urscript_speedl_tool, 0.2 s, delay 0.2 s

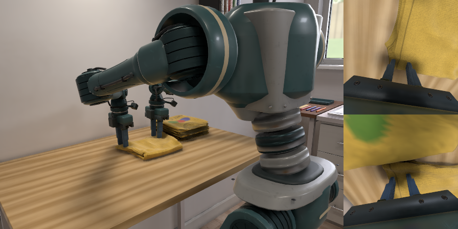R -76 360 1135, -4 100 -4, 67 0 -74, 30. L -204 358 1028, 3 100 4, 67 1 -75, 30. Base. Camera 1186, -1 23 97, 100 2 0

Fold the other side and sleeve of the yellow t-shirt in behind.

speedl(in_tool([0.000, 0.001, 0.012, 0.00, 0.00, 0.00]), a=5) # right
rq_move(185) # right
speedl(in_tool([0.001, 0.000, 0.011, 0.00, 0.00, 0.00]), a=5) # left
rq_move(187) # left
set_base([0.000, 0.000, 0.00])
